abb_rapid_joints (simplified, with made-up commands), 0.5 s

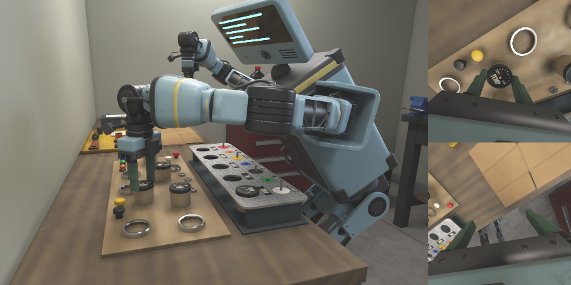R joints 156 58 -86 102 -65 116 -117, 448 -324 1077, 0 0 -100, -22 -98 0, 110. L joints 134 42 -97 78 98 -92 1, 614 299 883, 0 -1 -100, -56 -83 0, 53. Torso joints 297. Base. Camera 544 1014 1152, -15 -96 -24, -99 15 0
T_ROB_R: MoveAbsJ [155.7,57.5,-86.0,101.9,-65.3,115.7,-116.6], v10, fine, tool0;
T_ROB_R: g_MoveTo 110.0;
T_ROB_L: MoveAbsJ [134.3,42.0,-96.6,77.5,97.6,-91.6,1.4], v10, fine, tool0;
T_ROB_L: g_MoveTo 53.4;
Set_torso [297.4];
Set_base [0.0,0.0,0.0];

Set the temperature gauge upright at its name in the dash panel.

T_ROB_R: MoveAbsJ [155.6,57.5,-86.0,101.9,-65.3,115.6,-116.7], v10, fine, tool0;
T_ROB_L: MoveAbsJ [144.5,45.8,-97.6,90.8,104.8,-97.0,36.0], v200, fine, tool0;
T_ROB_L: g_MoveTo 42.0;
Set_base [-0.1,0.2,0.0];
